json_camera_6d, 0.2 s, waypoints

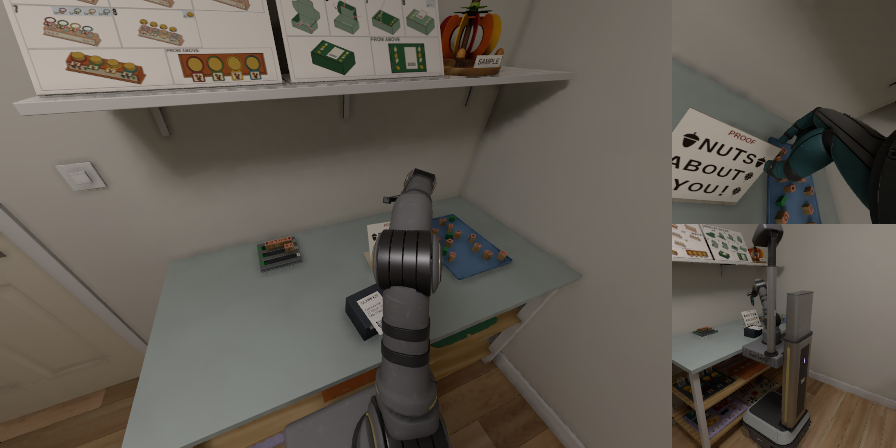R 228 -37 789, 7 73 68, 17 -68 71, 18, tips 13 18 104, 13 61 106, 6 36 62. Base. Camera 677, 0 -79 -62
{"arm": {"position": [0.228, -0.037, 0.789], "rotation": [-0.983, -0.061, 0.170, 0.166, -0.682, 0.713], "gripper": 0.018, "thumb": [0.013, 0.018, 0.104], "index": [0.013, 0.061, 0.106], "middle": [0.006, 0.036, 0.062]}, "base": [0.000, 0.000, 0.000]}

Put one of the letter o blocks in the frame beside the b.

{"arm": {"position": [0.298, -0.023, 0.787], "rotation": [-0.963, -0.132, 0.234, 0.261, -0.666, 0.699], "gripper": 0.019, "thumb": [0.013, 0.018, 0.104], "index": [0.013, 0.061, 0.106], "middle": [0.006, 0.036, 0.061]}, "base": [0.000, 0.001, 0.000]}
